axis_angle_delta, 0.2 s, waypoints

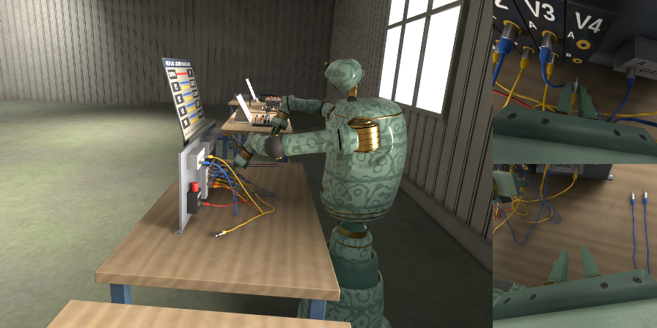R 385 -328 1066, 39 16 -91, 38 -92 0, 25. L 579 -92 937, 59 -1 -80, -1 -100 0, 13. Base. Camera 390 1470 1429, 6 -96 -27, -100 -8 4

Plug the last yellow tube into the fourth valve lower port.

right position: 0.0 0.0 0.0
left position: 0.0 0.1 0.0; gripper: 0.0
base: 0.0 0.0 0.0
